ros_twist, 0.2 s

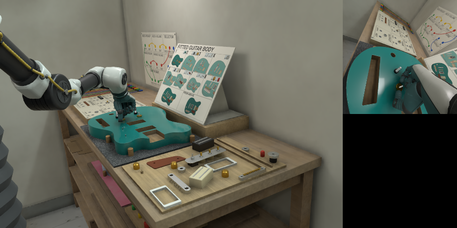R 647 -221 890, 0 0 -100, 98 17 0, 13, tips 17 28 106, 19 66 108, 7 45 75, -10 41 67, -21 40 60. Base. Camera -462 -683 1272, 93 22 -30, 21 -98 -7

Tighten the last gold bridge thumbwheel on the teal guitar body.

twist: {linear: {x: 0.000, y: 0.000, z: 0.000}, angular: {x: 0.00, y: 0.00, z: 0.00}}
gripper: {position: 0.009}
thumb: {thumb_x: -0.043, thumb_y: 0.013, thumb_z: -0.001}
index: {index_x: 0.039, index_y: -0.019, index_z: 0.000}
middle: {middle_x: 0.000, middle_y: 0.000, middle_z: 0.000}
ring: {ring_x: 0.000, ring_y: 0.000, ring_z: 0.000}
little: {little_x: 0.000, little_y: 0.000, little_z: 0.000}
cmd_vel: {linear: {x: 0.000, y: 0.000}, angular: {z: 0.00}}
